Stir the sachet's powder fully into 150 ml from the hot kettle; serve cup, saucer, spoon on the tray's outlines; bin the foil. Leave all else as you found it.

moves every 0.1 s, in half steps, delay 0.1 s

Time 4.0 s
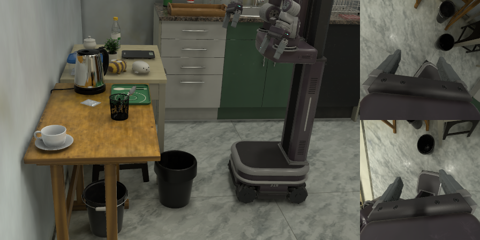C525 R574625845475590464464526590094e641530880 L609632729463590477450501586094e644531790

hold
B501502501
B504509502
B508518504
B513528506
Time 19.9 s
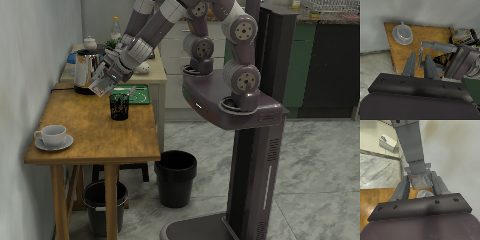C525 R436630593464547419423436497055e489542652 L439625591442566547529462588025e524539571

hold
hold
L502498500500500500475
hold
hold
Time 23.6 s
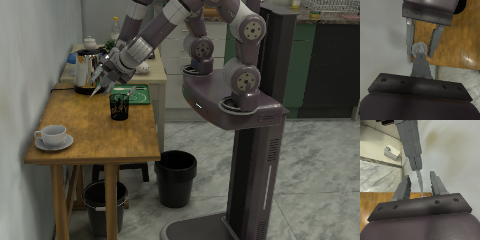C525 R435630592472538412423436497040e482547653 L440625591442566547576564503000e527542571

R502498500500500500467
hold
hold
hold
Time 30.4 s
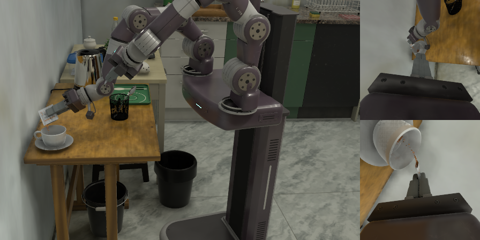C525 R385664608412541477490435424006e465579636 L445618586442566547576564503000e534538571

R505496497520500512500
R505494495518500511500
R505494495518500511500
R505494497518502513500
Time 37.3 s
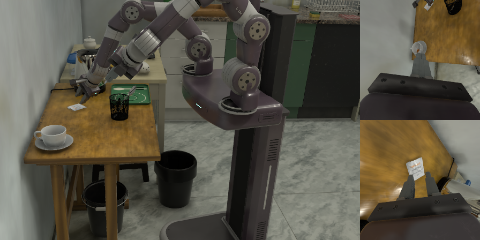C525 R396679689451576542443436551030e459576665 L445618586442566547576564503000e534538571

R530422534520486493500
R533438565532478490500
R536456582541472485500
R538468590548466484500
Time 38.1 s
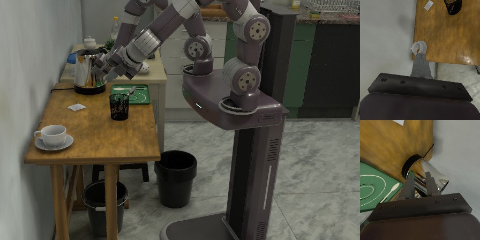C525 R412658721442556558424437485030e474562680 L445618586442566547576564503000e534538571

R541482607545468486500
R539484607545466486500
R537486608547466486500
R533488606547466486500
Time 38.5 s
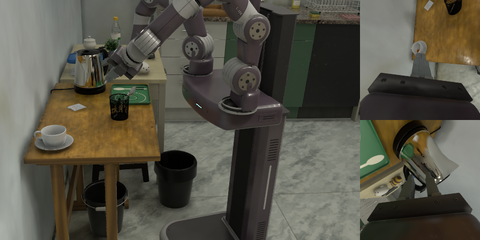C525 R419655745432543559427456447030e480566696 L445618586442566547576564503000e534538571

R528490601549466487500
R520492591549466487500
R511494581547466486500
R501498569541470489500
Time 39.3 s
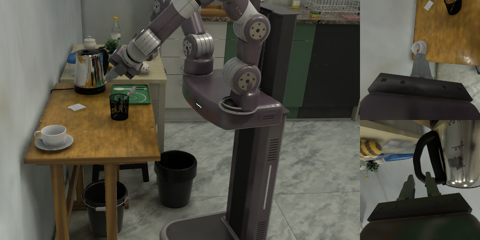C525 R421655775417526549449500414030e489579718 L445618586442566547576564503000e534538571

R500496498500500500500
hold
hold
R488506508500500500518
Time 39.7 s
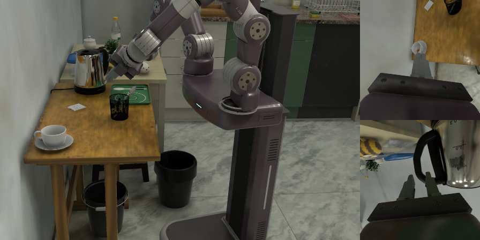C525 R421655775417526549449500414030e489579718 L445618586442566547576564503000e534538571

R474514518500498500500
R465520526
R460520529500498500500
R463518526
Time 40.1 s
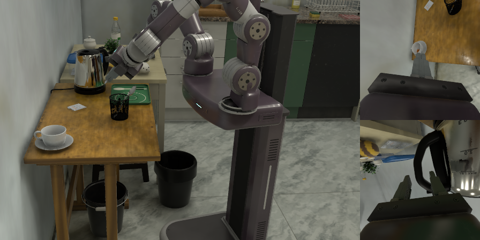C525 R414659780416526548450500413048e485586721 L445618586442566547576564503000e534538571

R468512520
R470508517
R473506515
R475506514
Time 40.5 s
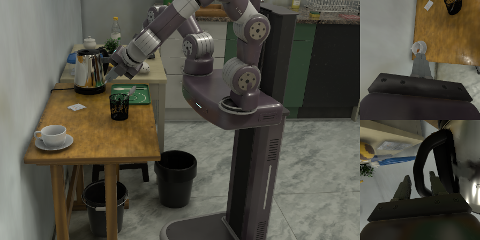C525 R408662784416526548451500413048e482590722 L445618586442566547576565503000e534538571

R482502509
R491500504
hold
hold
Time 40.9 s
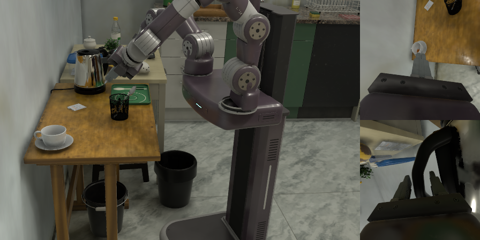C525 R404663786416526548450500413048e480594723 L445618586442566547576564503000e534538571

hold
R502498498500500500460
R502498498500500500460
R502498498500500500469
hold
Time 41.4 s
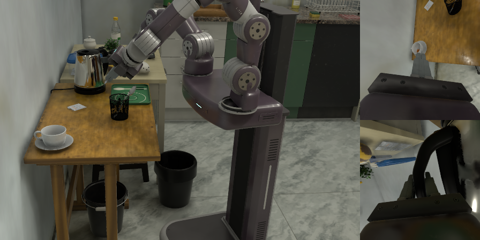C525 R404663786416526548450499413028e480594723 L445618586442566547576564503000e534538571

hold
hold
hold
hold
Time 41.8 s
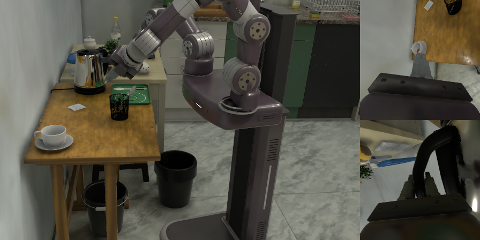C525 R404663786416526548450499413028e480594723 L445618586442566547576564503000e534538571

R500496498500500500500
R500492498497502504500
R500486498493504505500
R500478498491504506500
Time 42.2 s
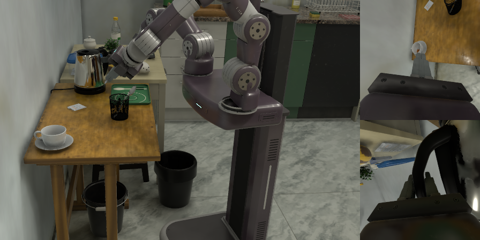C525 R404663786416526547450496413028e480594723 L445618586442566547576564503000e534538571

R500468500486506510500
R502458500481506515500
R504450499479506514500
R504444499477506514500
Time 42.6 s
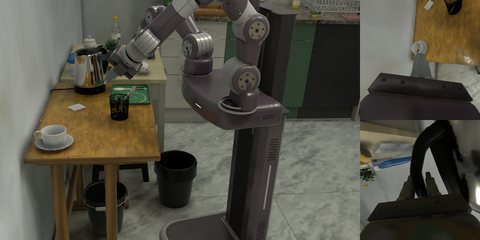C525 R404659786417526548448489416031e480590722 L445618586442567547576564503000e534538571

R502444498479504514500
R502450498481504513500
R502464498484502509500
R503476496
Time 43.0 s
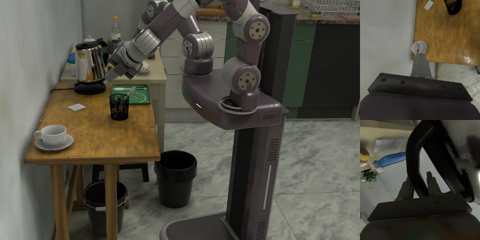C525 R404650786417526549446477419035e482583720 L445618586442566547576564503000e534538571

R505484497
R505488497490502508500
R503492496488502508500
R503492496488500508500
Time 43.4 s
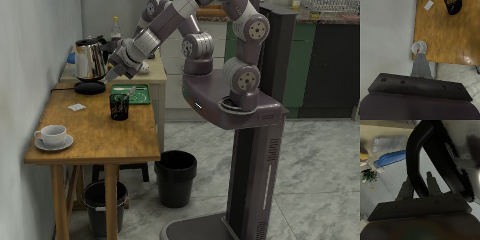C525 R404648786417526549445474420035e482582720 L445618586442567547576564503000e534538571

R503490496489500506500
R505490497489500506500
hold
hold
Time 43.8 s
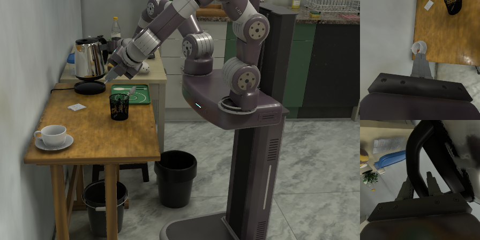C525 R404648786416526548446472421035e482581720 L445618586442567547576564503000e534538571

R503486486 L494504497502496500500
R500478476 L485512495504492499500
R495472460493498505500 L477528494507486497500
R491470450497494504500 L470544495509480498500
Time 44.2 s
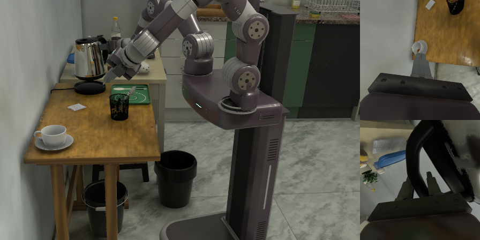C525 R404647784416526548446472421035e482580719 L443620586441566546577564506000e532539571

R488472435504490503500 L462562495511478498500
R487472424508488503500 L458574494510478500500
R485472414508486501500 L454584494510476500500
R483472407506486501500 L452590493511476498500
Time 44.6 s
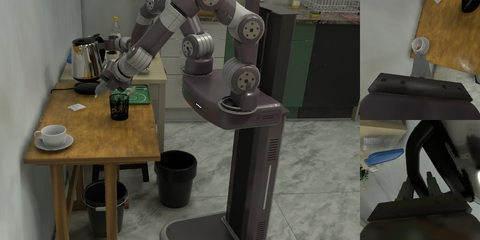C525 R401642772414524545450479416035e481574713 L435633586436565542576561521000e522547569

R483472405506488501500 L452592497511478498500
R483474403506488501500 L450592497510478500500
R483476405506488501500 L452586497508478499500
R483476405504488503500 L456578498508478499500
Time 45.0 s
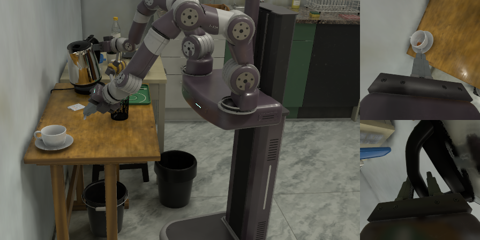C525 R397638752411522540458490410035e480568703 L424653585432563536573557538000e508562569

R483476405504488503500 L461568501508478499500
R483478403504488501500 L465556502508482499500
R483478403506488501500 L471542503504488499500
R483480403504488501500 L475530504502492500500
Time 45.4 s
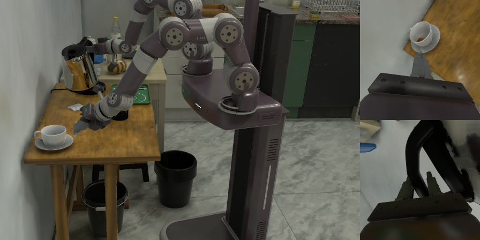C525 R393634730408519534466501406036e478563691 L414670586428562530567553552000e498579571

R483478405504490501500 L483520503
R483478405504490499500 L489510502
R483480405504488499500 L496502499
R483482405504488501500
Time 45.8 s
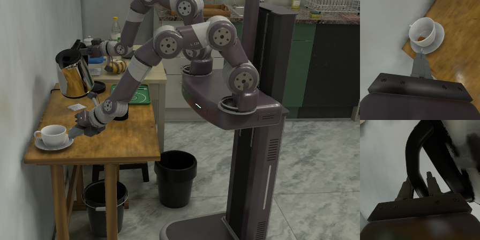C525 R389632713406518530471509405035e477561683 L410674587427562528566553554000e496582572

R485482406504488501500
R485482406506488499500
R483482403506486499500
R483484405507486497500
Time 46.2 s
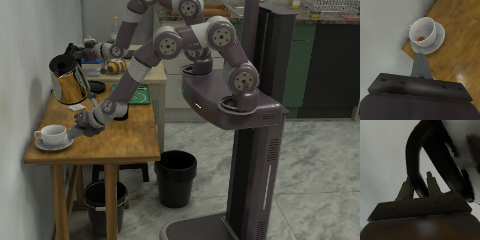C525 R386630693404517524479519404035e476560673 L410674587427562528566553554000e496583572

R484484410507486497500
R487486416509486498500
R489488427509486498500
R491490437507488497500
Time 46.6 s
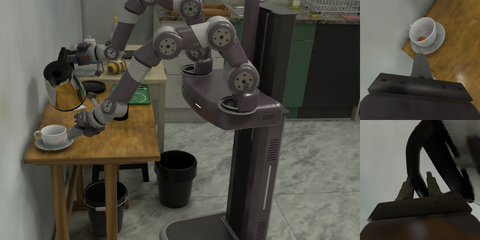C525 R382628674403517517489530405035e476559665 L410674586427562528566553554000e496583572

R495492450504490499500
R497496461500494500500
R499496473
R501498484
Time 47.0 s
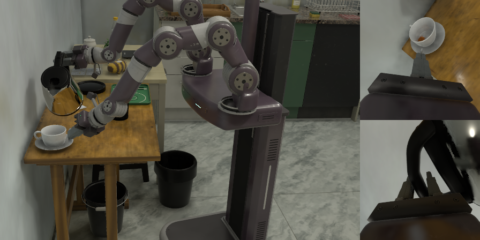C525 R380628663402518512496537407035e475559660 L410674586427562528566553554000e496583572

R504496491
R505494497496500499500
R504492499496500497500
hold
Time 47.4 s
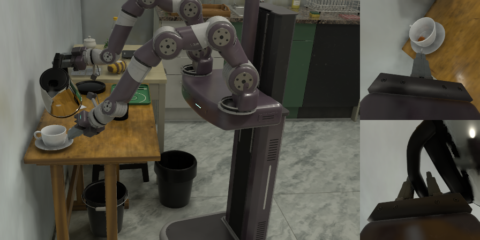C525 R379629661402518512496538407034e474560659 L410674586427562528566553554000e496583572

hold
R504492499494500499500
hold
L504496499
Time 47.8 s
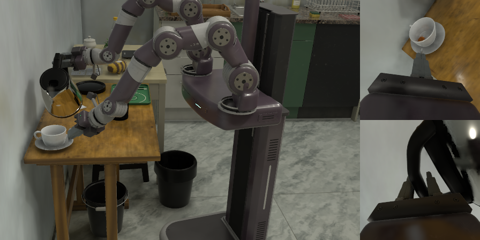C525 R379629661403519512496538408034e475560659 L410674586427562528566553554000e496583572

hold
hold
R505492497
hold
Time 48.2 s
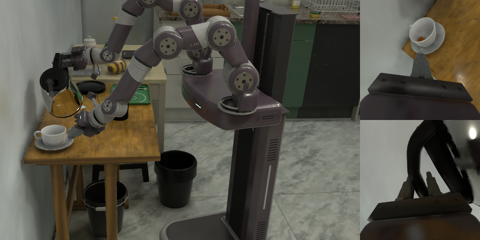C525 R379629661403519512496538408034e475560659 L410674586427562528566553554000e496582572

hold
R505492497498498500500
R503490494500498498500
R503490492504498499500
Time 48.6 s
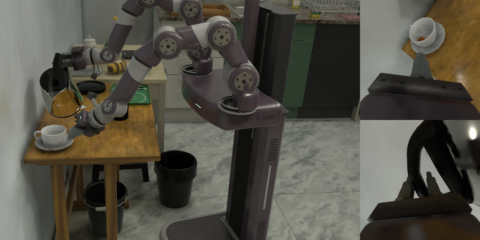C525 R379629661403519511497539408034e475559659 L410674586427562528566553554000e496582572

R504488491506498499500
R506490489506500499500
R504490489508500499500
R505490487508498499500
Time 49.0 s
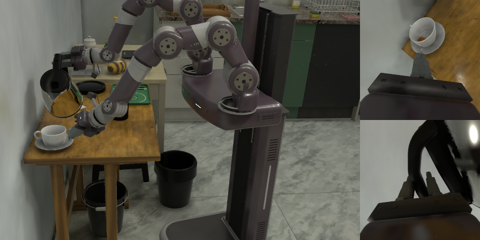C525 R379628660403519512498546411033e475559658 L410674586427562528566553554000e496582572

R504490489508498499500
R506490489510500500500
R505490487510500500500
R505490487510498500500
